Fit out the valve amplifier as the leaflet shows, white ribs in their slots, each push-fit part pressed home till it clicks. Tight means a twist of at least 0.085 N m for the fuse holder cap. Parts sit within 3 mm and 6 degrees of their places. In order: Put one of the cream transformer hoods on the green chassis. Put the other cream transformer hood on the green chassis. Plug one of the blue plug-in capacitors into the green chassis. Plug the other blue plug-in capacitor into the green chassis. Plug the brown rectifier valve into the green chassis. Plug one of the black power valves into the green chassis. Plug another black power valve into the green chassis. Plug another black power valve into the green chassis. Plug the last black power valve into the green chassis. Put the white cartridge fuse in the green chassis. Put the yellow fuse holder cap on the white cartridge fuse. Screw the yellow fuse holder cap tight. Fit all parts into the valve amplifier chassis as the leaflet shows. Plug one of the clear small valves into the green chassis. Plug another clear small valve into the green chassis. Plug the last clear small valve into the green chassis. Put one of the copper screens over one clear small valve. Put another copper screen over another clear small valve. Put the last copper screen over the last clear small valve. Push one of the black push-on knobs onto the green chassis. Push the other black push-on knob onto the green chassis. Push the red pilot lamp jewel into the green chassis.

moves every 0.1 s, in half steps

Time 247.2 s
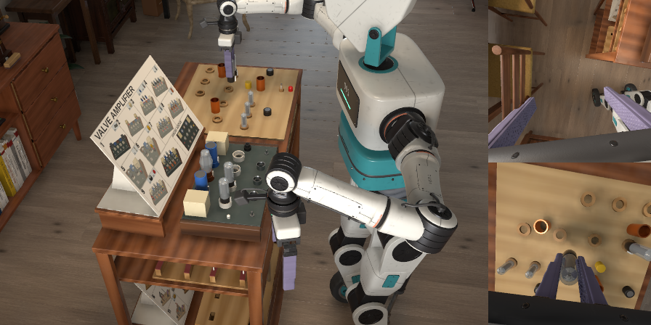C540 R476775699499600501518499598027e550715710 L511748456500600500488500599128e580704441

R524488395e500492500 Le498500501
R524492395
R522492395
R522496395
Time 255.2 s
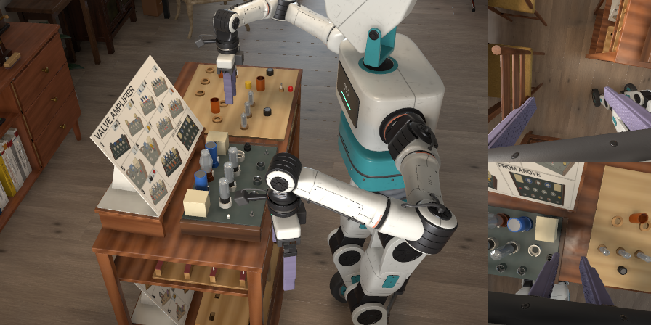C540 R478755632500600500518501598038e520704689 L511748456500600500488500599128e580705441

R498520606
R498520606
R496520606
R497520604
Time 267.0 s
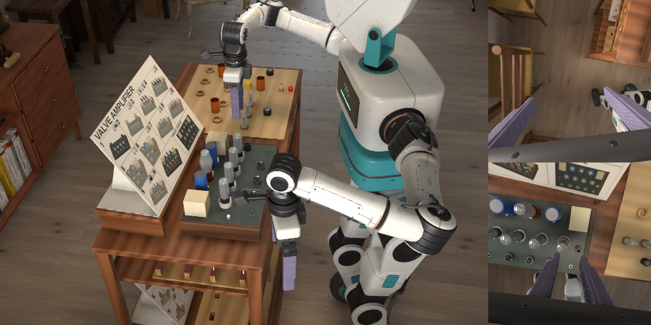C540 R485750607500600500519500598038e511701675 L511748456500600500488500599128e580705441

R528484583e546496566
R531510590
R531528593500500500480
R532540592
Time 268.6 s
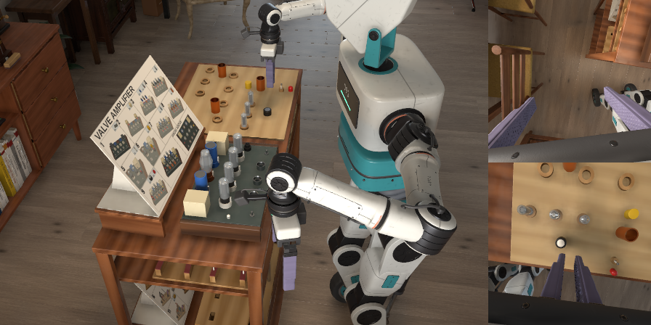C540 R513778686500600499519501598018e582716714 L511748456500600500488500599128e580705441

R530542591e560500492
R531542590e551500489
R532542588e545500491
R527536577e530500491
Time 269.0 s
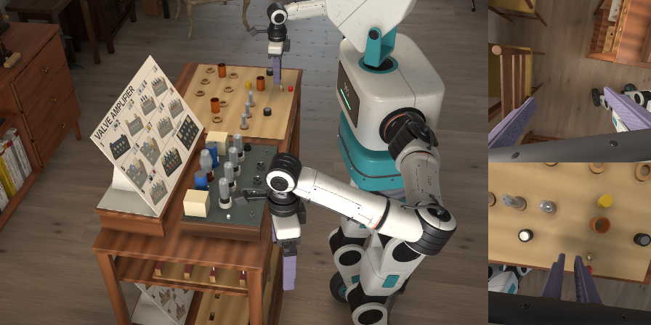C540 R519787706500600499519501598018e594716712 L511748456500600500488500599128e580706441

R522532563
R514526541
R508522521
R503512508
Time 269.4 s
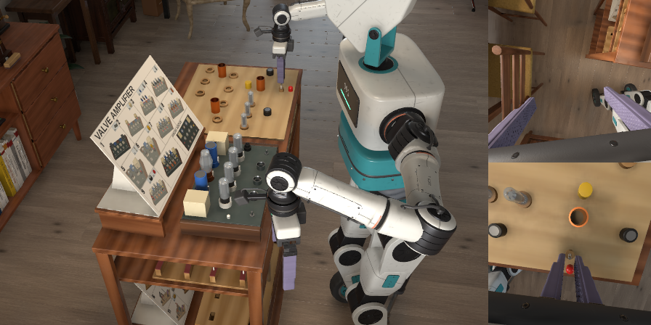C540 R523794715500600499519501598018e597716711 L511748456500600500488500599128e580705441

R501504502
hold
hold
R499512498
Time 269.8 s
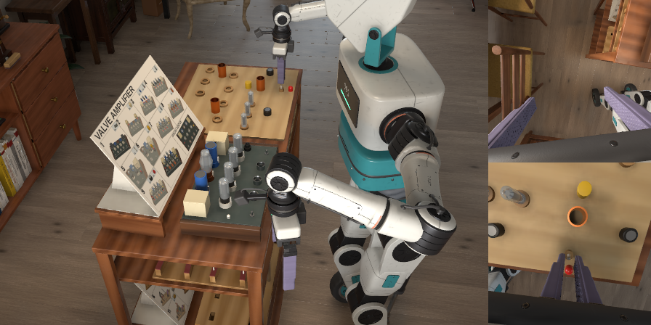C540 R523794716500600500519500598018e597716711 L511748456500600500488500599128e580705441

R500524497
R500524497
R500518500
R500510500
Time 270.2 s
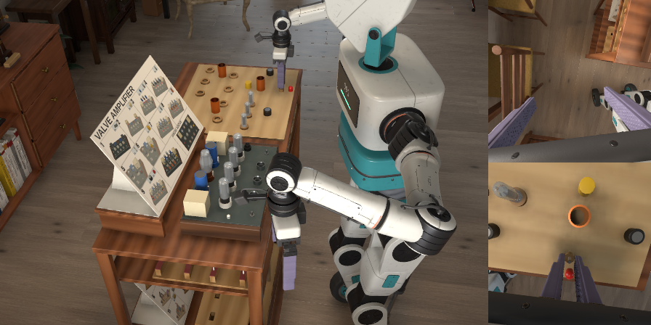C540 R523799715500600500519500598018e596716711 L511748456500600500488500599128e580705441

hold
hold
R500500500500500500482
hold
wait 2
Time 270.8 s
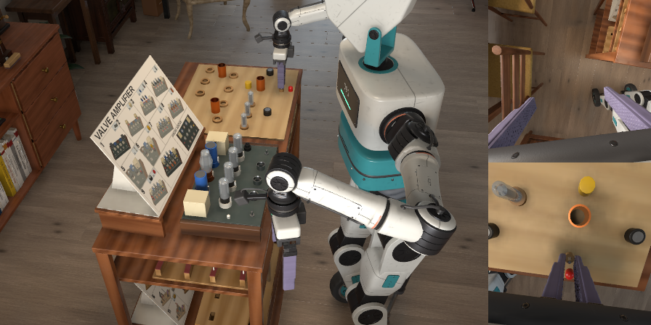C540 R523799715500600500519500598006e596716711 L511748456500600500488500599128e580705441

hold
hold
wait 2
R500480500
R499462496
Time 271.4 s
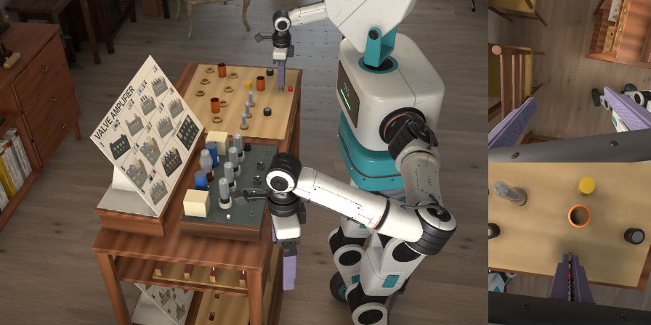C540 R523798715500600500519500598005e597716711 L511748456500600500488500599128e580705441

R494460477
R486466456e490506500
R476476431e477508506
R470482411e462504509
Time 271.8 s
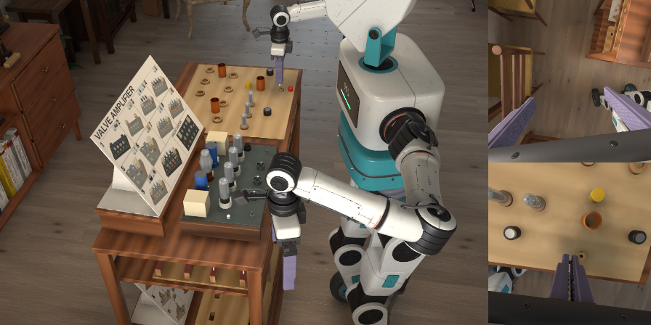C540 R521791709500600500519500598005e595716712 L511748456500600500488500599128e580705441

R467486401e449500511
R468486398e441500510
R468486398
R466486399
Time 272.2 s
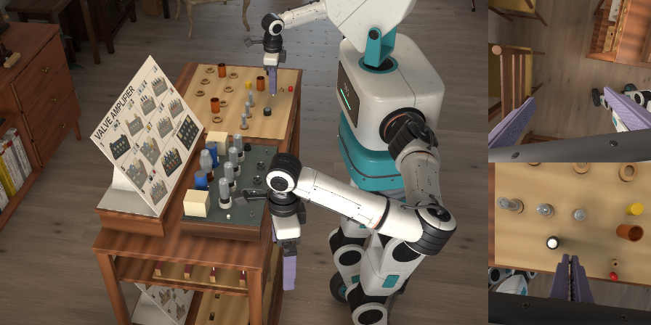C540 R513787684500600501519499598005e582716714 L511748456500600500488500599128e580705441

R469486400
R468486398
R468486398
R466486399
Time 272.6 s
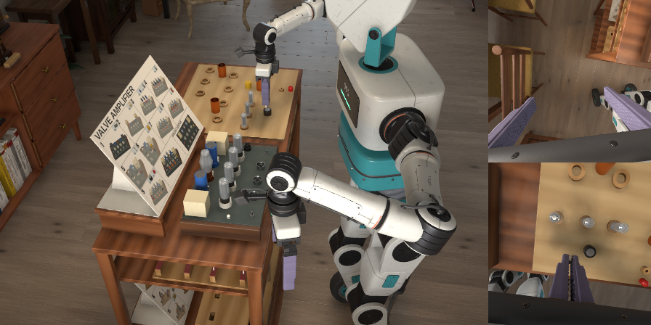C540 R507784665500600501519499598005e561716713 L511748456500600500488500599128e580705441

R466486399
R468486398e397490460 Le500500500
R469486400
R467486401
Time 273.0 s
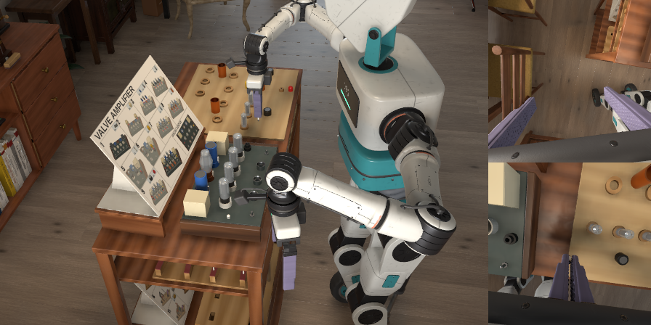C540 R499781641500600501519499598005e538714704 L511748456500600500488500599128e580705441

R466486399
R469486402
R474488413e433486435
R477492428 Le503494500
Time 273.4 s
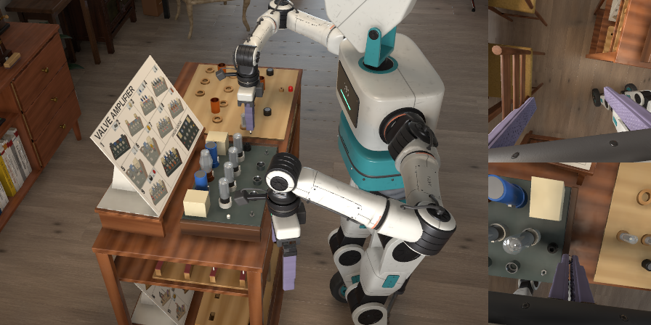C540 R492778620500600501519499598005e520712689 L511748456500600500488500599128e580706441

R484502453
R491510472
R496510488
hold
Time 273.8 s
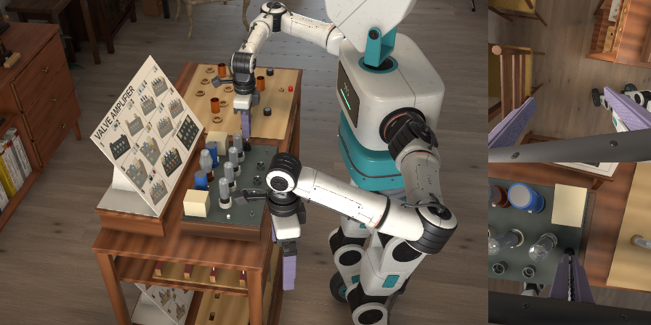C540 R490779613500600500519500598005e514712683 L511748456500600500488500599128e580705441

hold
hold
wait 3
R501498502
hold
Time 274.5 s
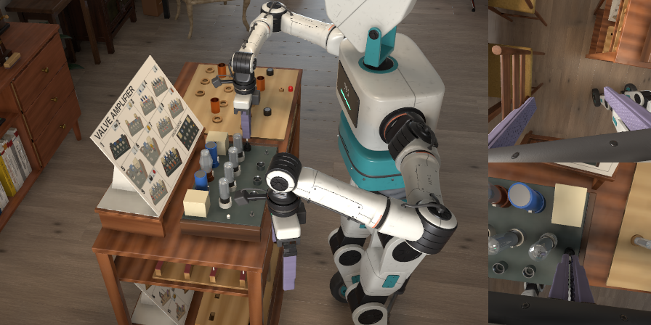C540 R490779613500600500519500598005e515712683 L511748456500600500488500599128e580705441

hold
hold
R500508500
R500514500
hold
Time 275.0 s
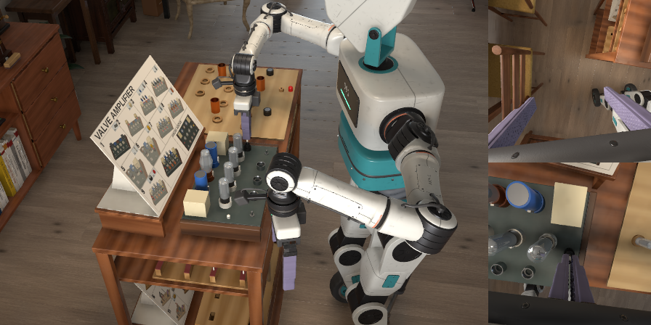C540 R490781613500600500519500598005e515712683 L511748456500600500488500599128e580705441

hold
R500506500
R500512500
hold
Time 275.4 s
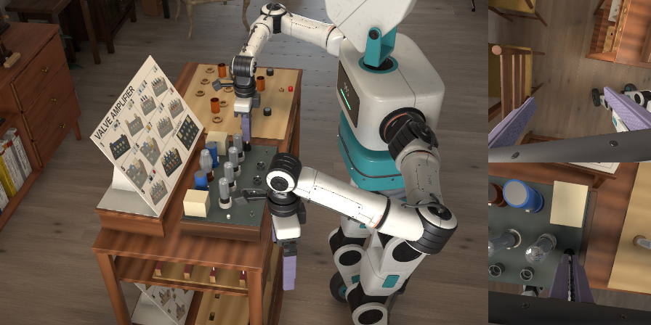C540 R490782613500600500519500598005e515713683 L511748456500600500488500599128e580705441

hold
R500500500
hold
R500502500
R500510500
R500518500
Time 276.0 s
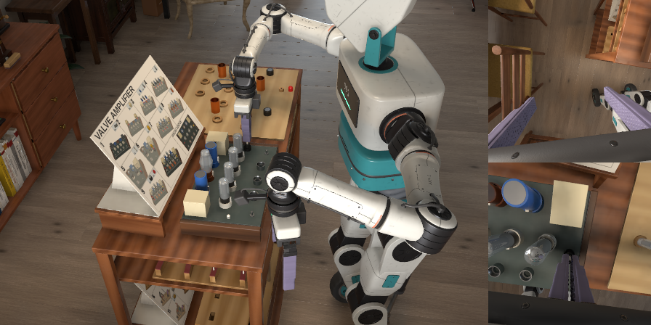C540 R490783613500600500519500598005e515713684 L511748456500600500488500599128e580705441

R500520500
R500518500
R500512500
R500508500
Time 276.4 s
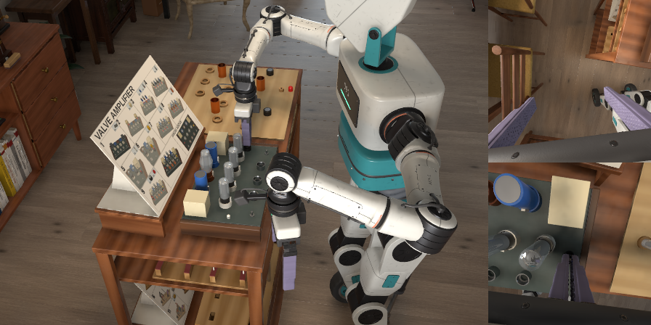C540 R490787613500600500519500598005e515715683 L511748456500600500488500599128e580705441

hold
hold
R500502500500500500511
R500500500
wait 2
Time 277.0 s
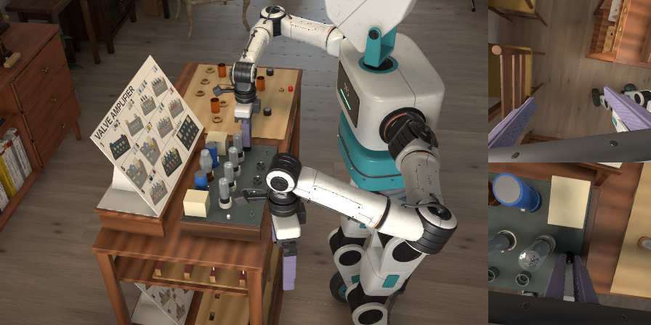C540 R490787613500600500519500598016e515715683 L511748456500600500488500599128e580705441

hold
hold
hold
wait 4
R499484506
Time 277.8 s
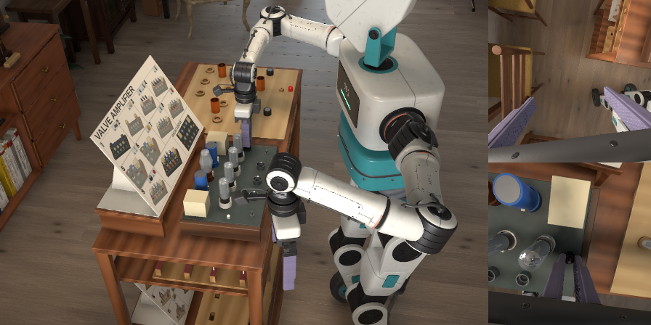C540 R490787613500600500519500598016e515715683 L511748456500600500488500599128e580705441

R499472516
R500474542
R502488569
R501498592
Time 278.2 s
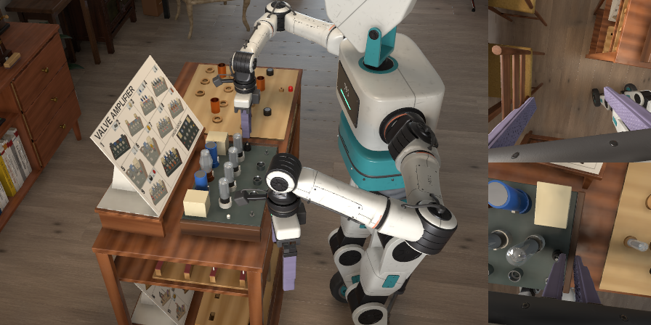C540 R490782621500600500519500598016e520714690 L511748456500600500488500599128e580705441

R502502604
R502504608
R501504609502500499522
R500504608
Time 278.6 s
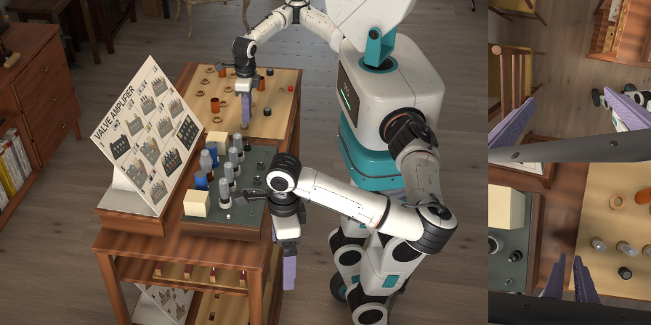C540 R490783645500600500519500598016e537715703 L511748456500600500488500599128e580705441

R500504608
R501504609
R502504608
R502504608
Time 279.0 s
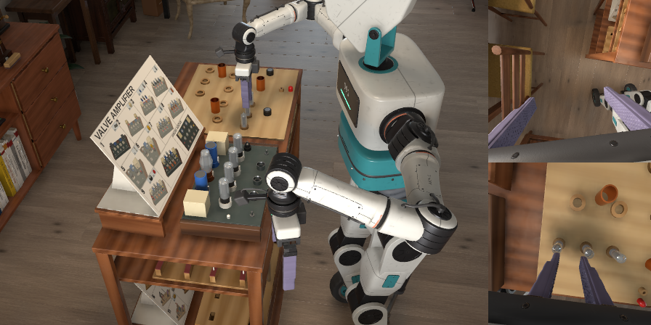C540 R491784665500600500519500598038e553716710 L511748456500600500488500599128e580705441

R500504608
R500504608
R502504608
R502504608
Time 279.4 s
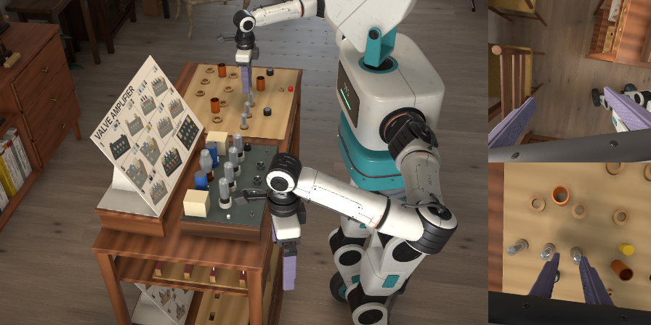C540 R491785692500600500519500598038e563716713 L511748456500600500488500599128e580705441

R500508608
R498514606
R499520600
R502532584
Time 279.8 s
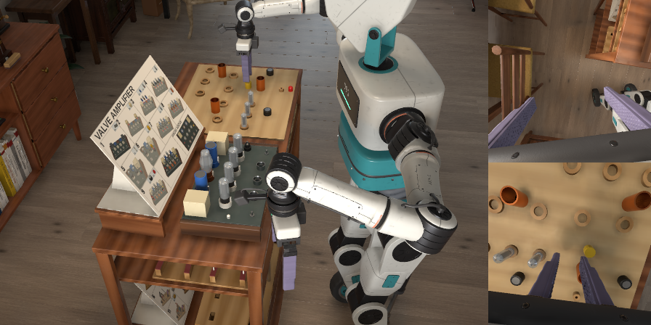C540 R491787712500600499519501598038e566716713 L511748456500600500488500599128e580705441

R500540563
R500538534
R499530513
R500516503
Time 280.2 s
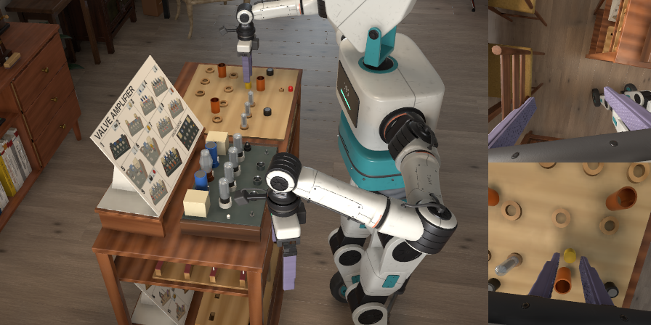C540 R491795724500600500519500598038e564716713 L511748456500600500488500599128e580705441

hold
hold
R500500500
hold
R500510500
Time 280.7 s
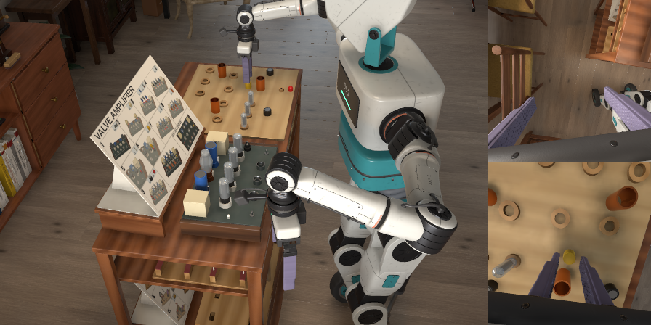C540 R491796724500600500519500598038e564716713 L511748456500600500488500599128e580705441

R500530500
R500540500
R501536502
R501522502
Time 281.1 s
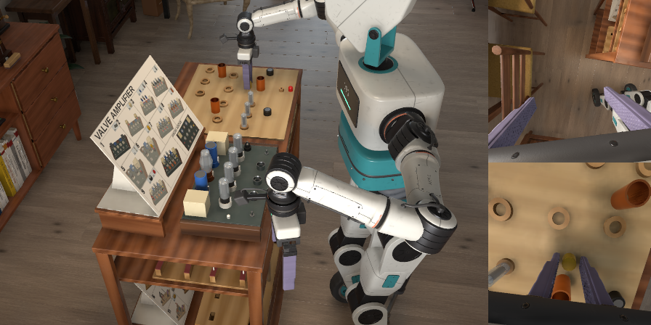C540 R491803724500600500519500598038e563717713 L511748456500600500488500599128e580705441

hold
hold
R500500500500500500462
hold
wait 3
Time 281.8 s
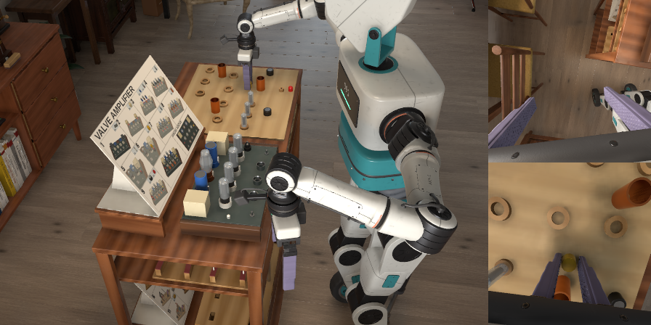C540 R491804724500600500519500598032e563717713 L511748456500600500488500599128e580705441

hold
hold
hold
R496482491500498500500
R490468478500496500500
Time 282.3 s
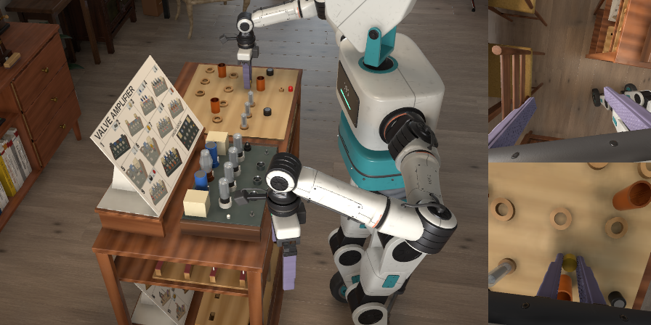C540 R491801723500600500518500598025e563717713 L511748457500600500488500599128e580705441

R477466453500490500500
R464474428500486500500
R455478412500482500500
R454480406500480500500
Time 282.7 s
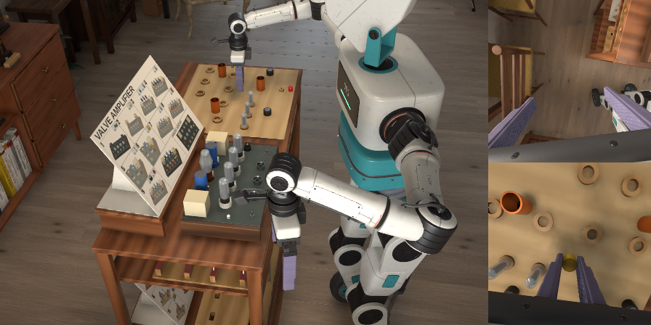C540 R483796707500600501506499600025e558717712 L511748456500600500488500599128e580705441

R453480401499480498500
R457482400497480500500
R465482398498478501500
R473480395500478500500e449498479
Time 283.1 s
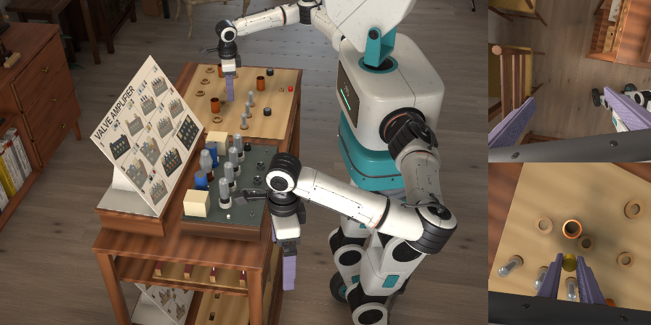C540 R474792685500600500490500600025e547719708 L511748456500600500488500599128e580705441

R482480393500478500500e451492478
R492480394498478501500e454498476
R505480392497478500500e461500479
R515482392499478498500
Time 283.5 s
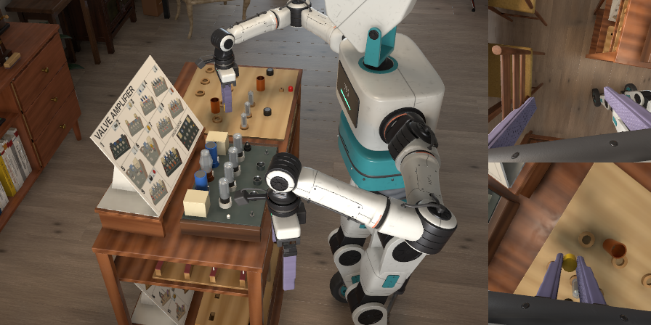C540 R473787661500600500474500597025e537718703 L511748456500600500488500599128e580705441

R522482395500478500500
R527482396498478501500
R536482397497478500500
R538482398499480498500
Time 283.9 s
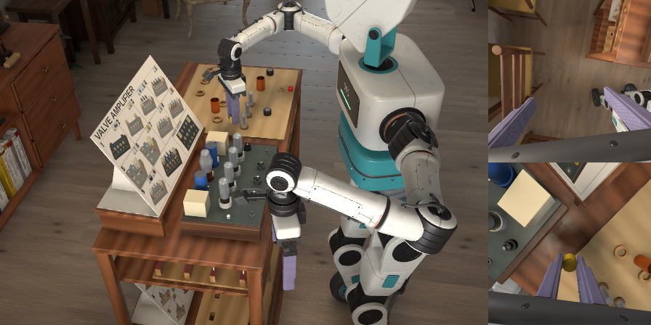C540 R480783639500600500458500591025e529718698 L511748456500600500488500599128e580705441

R539484399499480498500
R541484401499480498500e453490457
R537486413500484500500
R530490428500486500500
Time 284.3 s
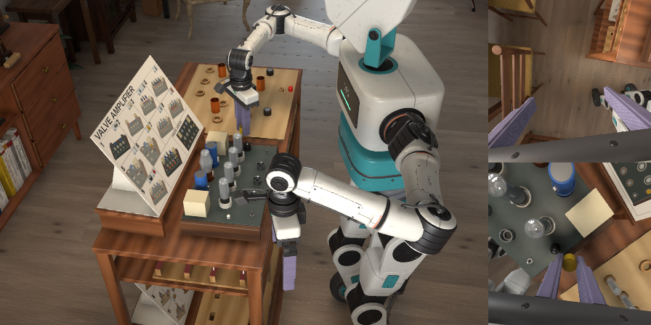C540 R487780620500600501448499585025e519717688 L511748456500600500488500599128e580705441

R519500450499490498500
R511508470
R505508487497498500500
hold
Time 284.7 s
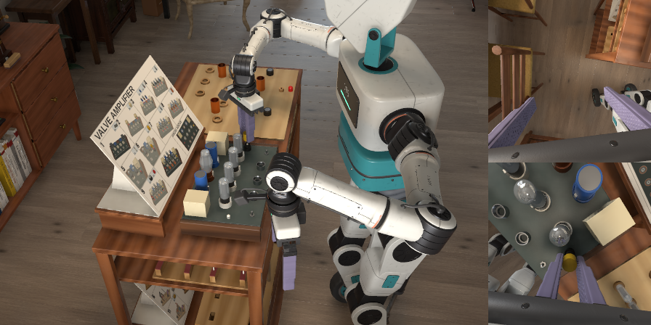C540 R490781613500600500443500582025e515717684 L511748456500600500488500599128e580705441

hold
hold
hold
R498508501
R497516500
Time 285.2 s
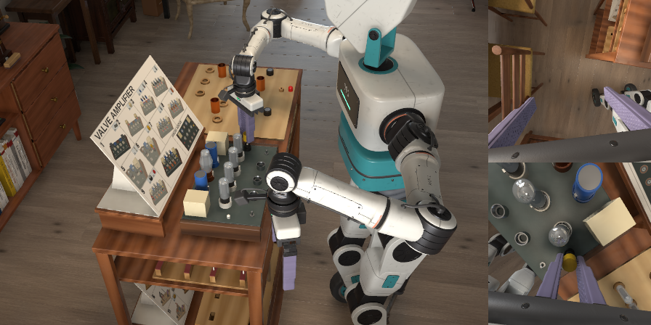C540 R490782613500600499443501582025e515718684 L511748456500600500488500599128e580705441

R499520498
R500518500501500502500
R500516500
R500516500
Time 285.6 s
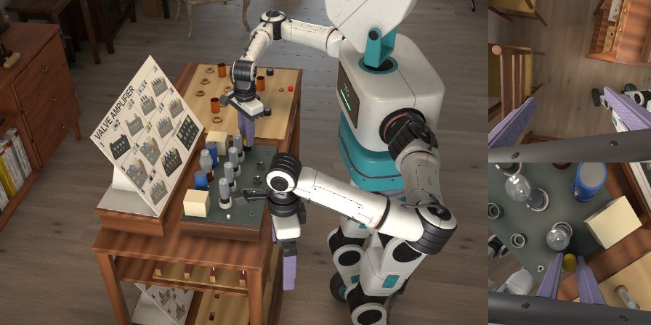C540 R490786613500600500443500582025e515719684 L511748456500600500488500599128e580705441

R500510500
hold
hold
R500502500
R500506500
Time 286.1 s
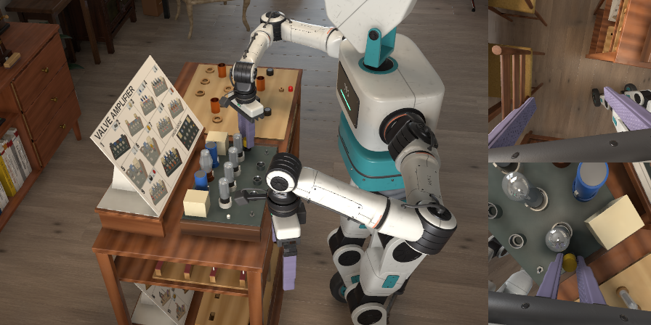C540 R490787613500600500443500582025e515720684 L511748456500600500488500599128e580705441

R500506500
hold
hold
R498502501500540500500
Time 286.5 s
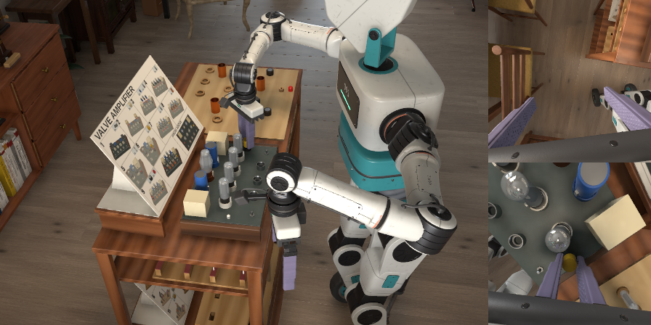C540 R490788613500600500446500584025e515720683 L511748456500600500488500599128e580705441

R498502501500582500500
R498502501500596500500e500498500
R498502501500596500500
R498502501500598500500
